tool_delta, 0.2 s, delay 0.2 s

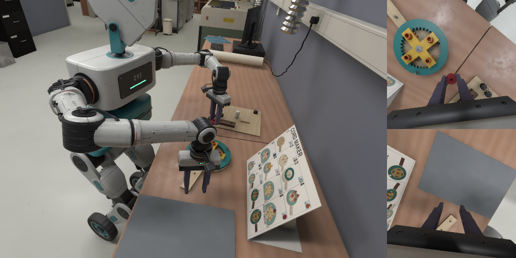R 55 619 493, 0 100 0, -99 0 -13, 52. L 158 619 936, 0 100 1, -57 0 82, 30. Base. Camera 730, 5 59 81, 100 -8 0

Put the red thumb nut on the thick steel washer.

R500500500500500500500 L573428494501501470490 B500500500
